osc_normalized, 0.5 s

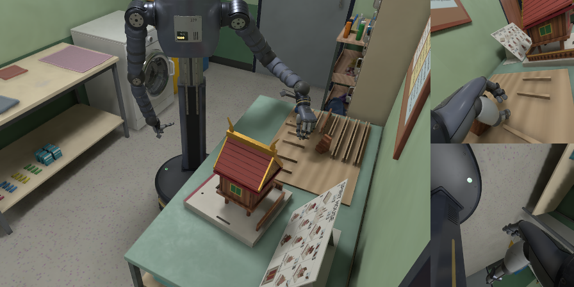R -157 -171 557, -63 68 -39, -27 -65 -71, 96, tips 15 -12 123, 21 106 124, 4 106 125, -13 107 122, -28 104 102. L 419 503 915, 32 -14 -94, -94 -20 -29, 20, tips 15 -29 125, 23 -64 125, 7 -65 125, -10 -40 66, -21 -39 59. Base. Camera 1608 55 1821, -78 4 -62, 4 100 1

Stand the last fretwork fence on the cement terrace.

[0.000, 0.000, 0.000, 0.000, 0.000, 0.000, -1.00, 0.000, 0.000, 0.000, 0.000, 0.000, 0.000, 0.000, 0.000, 0.000, 0.000, 0.000, 0.000, 0.000, 0.000, 0.000, -0.523, 0.501, -0.019, -0.145, 0.026, 0.539, 0.57, 0.000, 0.000, 0.000, 0.000, 0.000, 0.000, 0.000, 0.000, 0.000, 0.000, 0.000, 0.000, 0.000, 0.000, 0.000, 0.000, 0.000, 0.000]
